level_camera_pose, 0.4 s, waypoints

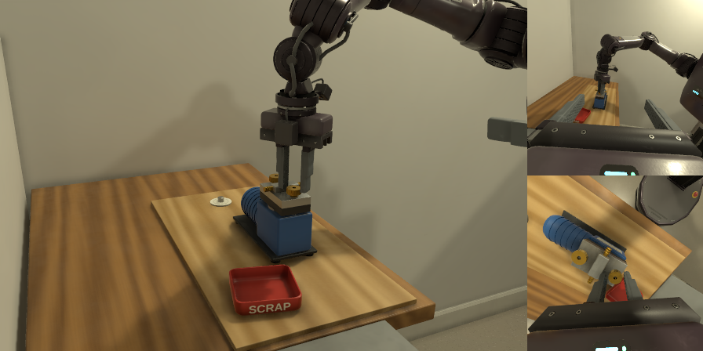R 55 282 782, 0 100 0, 87 0 -50, 31. L 275 100 464, -41 10 91, 91 -7 41, 110. Base. Camera 434, 0 33 95, 100 -1 0
R514571445500600500587500450031 L569525366459510591591493541110 B500500500

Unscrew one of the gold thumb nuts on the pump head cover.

R514570445500600500552500415020
